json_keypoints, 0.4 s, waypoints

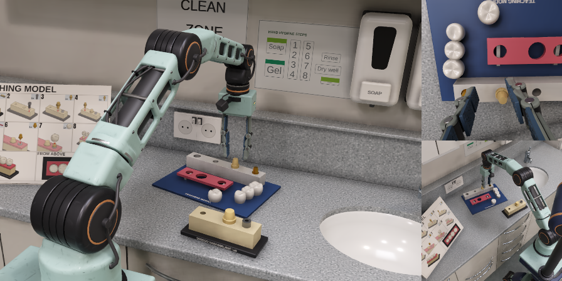R 684 -91 118, 7 -1 -100, 0 100 -1, 45. Base. Camera -515 -394 639, 88 28 -37, 32 -95 4
{"arm": {"points": [676.0, -89.2, 238.2, 684.0, -123.4, 118.9, 683.9, -58.4, 118.0]}, "base": [0.0, 0.0, 0.000]}

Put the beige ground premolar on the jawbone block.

{"arm": {"points": [714.8, -79.2, 223.1, 718.4, -114.0, 103.8, 725.6, -49.4, 102.9]}, "base": [-0.1, -0.1, 0.000]}
